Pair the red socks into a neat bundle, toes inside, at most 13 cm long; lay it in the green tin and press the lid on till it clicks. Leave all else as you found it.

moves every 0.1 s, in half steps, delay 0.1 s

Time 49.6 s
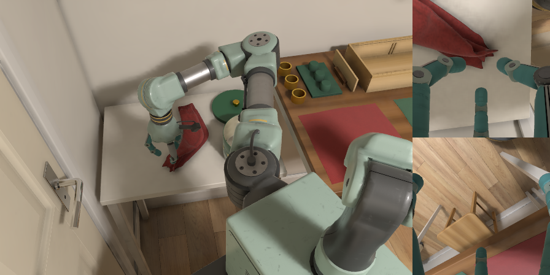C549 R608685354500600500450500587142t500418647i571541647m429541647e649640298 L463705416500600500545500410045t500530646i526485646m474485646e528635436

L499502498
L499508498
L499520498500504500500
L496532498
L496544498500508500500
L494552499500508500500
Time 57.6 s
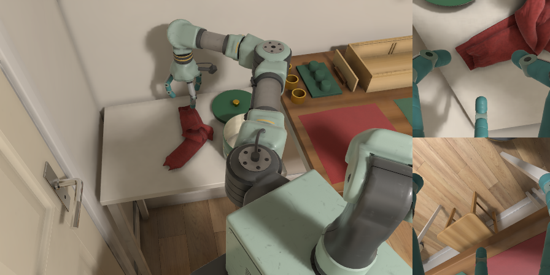C549 R608685354500600500450500587142t500418647i571541647m429541647e649639298 L477699468500600501539501408083t500550646i543475647m457475647e540639434

L544478395
L540480406
L533484425
L523488446
L512492467
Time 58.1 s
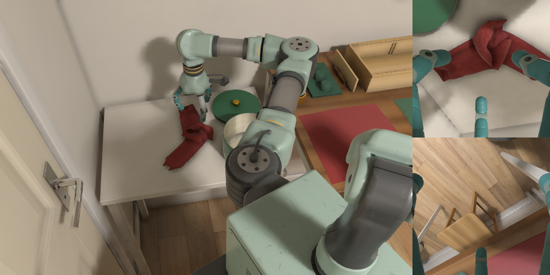C549 R608685354500600500450500587142t500418647i571541647m429541647e649639298 L485695451500600501539501408083t500550646i543475647m457475647e552634430

L505494483e509490495
hold
hold
hold
hold
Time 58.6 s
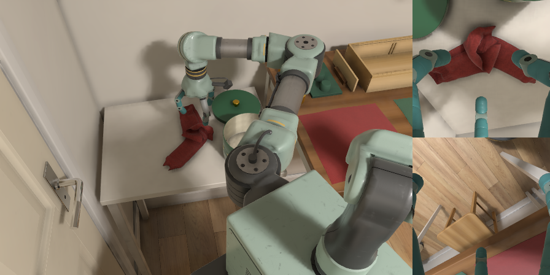C549 R608685354500600500450500587142t500418647i571541647m429541647e649639298 L486695448500600500539500408083t500550646i543475647m457475647e553633429

L502500496500504500500t500496500i496502500m504502500
L507506492500508500500t500488500i490506500m510506500
L514516489500514500500t500488500i490506500m510506500
L520526484500520500500t500488500i490506500m510506500
L525532480500526500500t500488500i489506500m511506500
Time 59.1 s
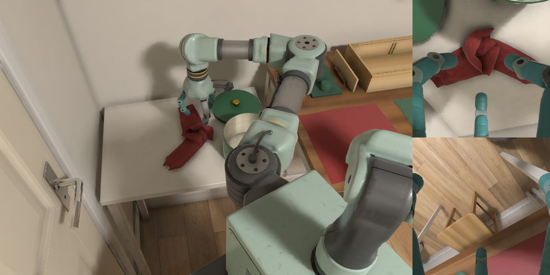C549 R608685354500600500450500587142t500418647i571541647m429541647e649639298 L487697447500600500533500406060t500538646i534481647m467481647e554634428

L528538478500530500500t500488500i489506500m511506500
L528538478500532500500t500498500i496502499m504502499
L528536478500530500500t500493498i490506497m510506497
L522528483500524500500t500499499i498501499m502501499
L517520486500518500500t500492498i491505497m508505497
